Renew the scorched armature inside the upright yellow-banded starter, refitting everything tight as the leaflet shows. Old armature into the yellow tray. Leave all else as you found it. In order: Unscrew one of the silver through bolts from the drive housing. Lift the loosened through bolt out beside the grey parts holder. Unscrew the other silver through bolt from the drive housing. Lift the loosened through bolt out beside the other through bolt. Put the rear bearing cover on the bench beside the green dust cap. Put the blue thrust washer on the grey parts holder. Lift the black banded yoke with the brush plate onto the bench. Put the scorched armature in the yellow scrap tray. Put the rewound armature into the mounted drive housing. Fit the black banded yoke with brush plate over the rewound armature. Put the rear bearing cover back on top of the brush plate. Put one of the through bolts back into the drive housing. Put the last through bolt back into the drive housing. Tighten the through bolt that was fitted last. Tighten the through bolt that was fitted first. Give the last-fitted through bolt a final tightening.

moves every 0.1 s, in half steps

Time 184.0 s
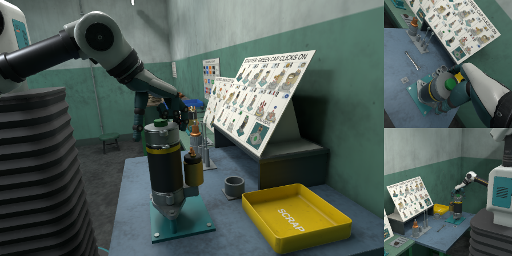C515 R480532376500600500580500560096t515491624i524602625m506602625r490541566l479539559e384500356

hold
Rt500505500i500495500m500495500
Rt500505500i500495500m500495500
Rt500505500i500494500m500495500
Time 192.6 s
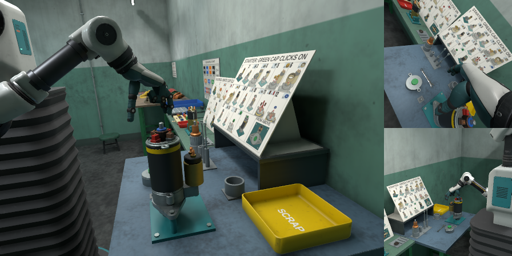C515 R471526404500600499574500567096t515490624i524604624m506604625r490540566l478539560e385513369

R532464411500468500500
R530474413500466500500
R531478416500466500500
R527482426500470500500
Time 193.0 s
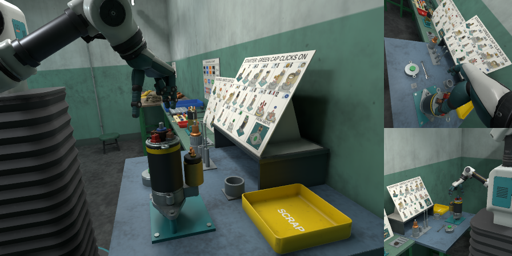C515 R477520385500600500556500583096t515490624i524604624m506604625r490540566l478539560e392499360

R521484442500476500500
R513488464500484500500
R503494484
hold
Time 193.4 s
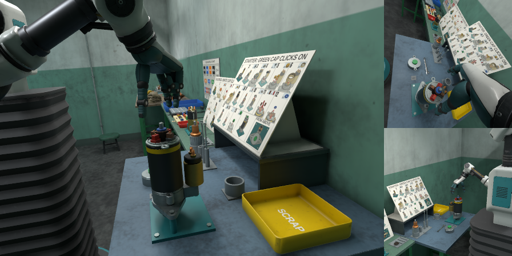C515 R481519376500600500545500589096t515490624i524604624m506604625r490540566l478539560e398495361

R496496502498500499500
R497496503
Ri499500500
Ri498500500m499487500
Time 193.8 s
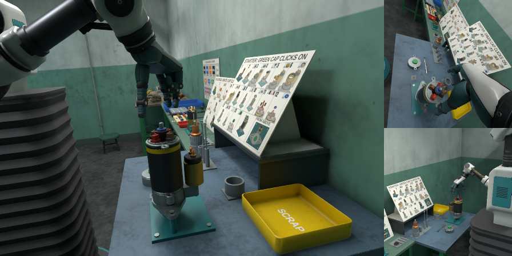C515 R481519376500600500545500590096t515490624i524604624m506604625r490540566l478539560e398495361

Rt500499500i495501500m498461490
Rt500498500i493501500m499445466
Ri494501499m501457452
Ri496500500m501481463
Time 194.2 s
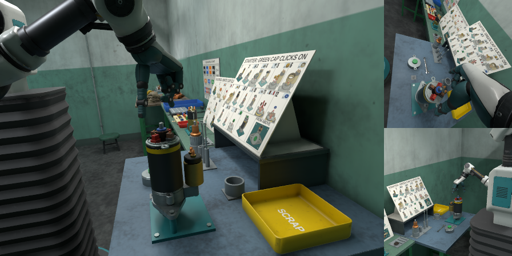C515 R481519376500600500545500589072t515488623i517604624m505547592r490540566l478539560e398495361

hold
Rm501500495
hold
Rm500500499
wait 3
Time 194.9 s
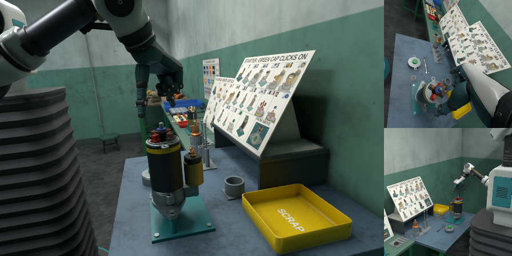C515 R481519376500600500545500589072t515488623i515606624m506544574r490540566l478539560e398495361

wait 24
R497500503t500515502i500485502
R499504502t500517499i500483499
R499506502t500515496i500486495
R499506502t500510490i501487484
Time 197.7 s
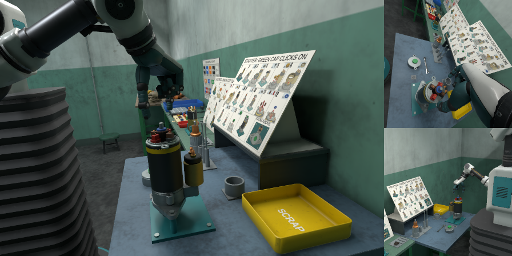C515 R481520376500600500545500590046t515505622i515588623m506544574r490540566l478539560e398496362

R497506503t500511485i501489485
R497506503t501512487i501490490
R499504502t501513492i501490497
R497506500t501510497i501489499
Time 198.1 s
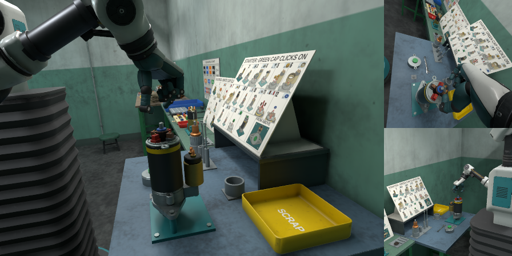C515 R481522376500600500545500589024t517519607i517573608m506544574r490540566l478539560e398496362

R499506502t501510499i501495499
R499506502t500505500i500498500
R499504502t499496499i500498499r500500499l500500499
R497506503t500498500i500497500r499500500l501500500
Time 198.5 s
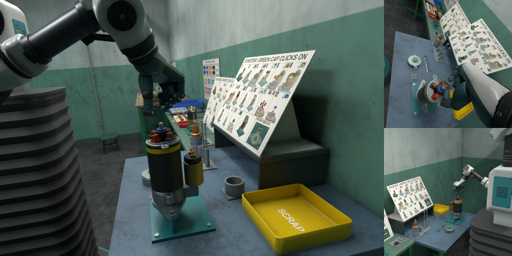C515 R481524376500600500545500590013t517528606i517568608m506544574r490540566l478539560e397497362

R497506503t500501500
R499506502
R499506502t501500500
R499508502t501503499i501495499m500500499r500500499l500500499
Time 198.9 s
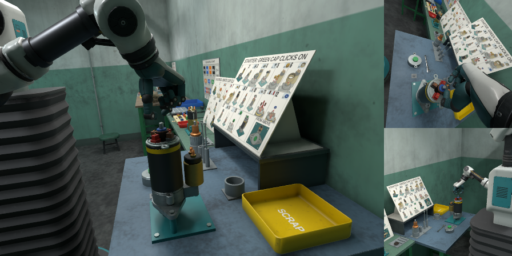C515 R482526376500600500545500589012t517527606i517565608m506544574r490540566l479539560e397498363

R499510502t500502500i500499500m500500501r501500500l500499500
R499514502t500503499i500498499m500500499r501500499l500500499
R497518503t500500501i500502501m500500501r500500501l500500501
R496518502
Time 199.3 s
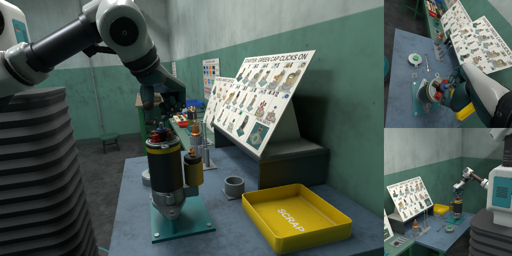C515 R482530376500600500545500590008t517530606i518563607m506543574r490540566l479539559e397499364

R496512502
hold
Rl501500499
hold
hold
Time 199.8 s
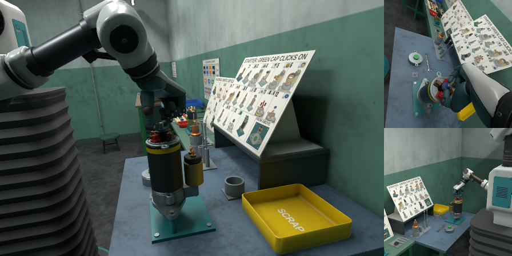C515 R481532376500600500545500589010t518529607i518565608m506543574r490540566l479539559e396500364

R499498502
hold
R499500502
R497502503
